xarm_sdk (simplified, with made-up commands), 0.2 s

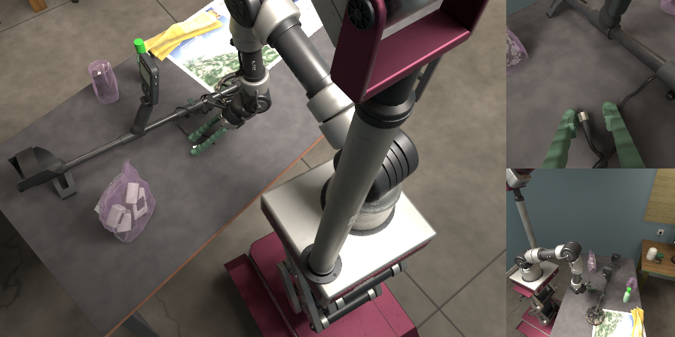R 480 223 24, 22 68 -70, 95 -31 -1, 33. Camera -215 412 1142, 42 -23 -88, -49 -87 0
arm.set_servo_cartesian([480.2, 222.9, 24.0, -179.4, -45.4, 71.6])
arm.set_gripper_position(295)

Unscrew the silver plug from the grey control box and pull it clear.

arm.set_servo_cartesian([480.1, 222.5, 24.3, -179.4, -45.4, 71.6])
arm.set_gripper_position(649)
